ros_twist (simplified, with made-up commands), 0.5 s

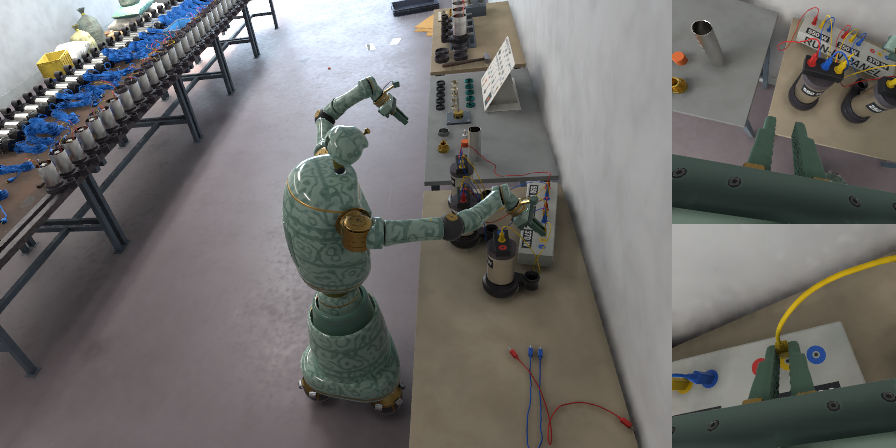R 776 -218 104, 59 -40 -71, -56 -83 0, 12. L 455 346 388, 60 -22 -77, -34 -94 1, 20. Base. Camera -81 -1573 1428, 7 79 -61, 96 -21 -17

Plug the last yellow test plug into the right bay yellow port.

right_twist: {linear: {x: -0.005, y: 0.005, z: -0.027}, angular: {x: 0.00, y: 0.00, z: 0.00}}
right_gripper: {position: 0.000}
left_twist: {linear: {x: 0.000, y: 0.000, z: 0.000}, angular: {x: 0.00, y: 0.00, z: 0.00}}
left_gripper: {position: 0.020}
cmd_vel: {linear: {x: 0.000, y: 0.000}, angular: {z: 0.000}}
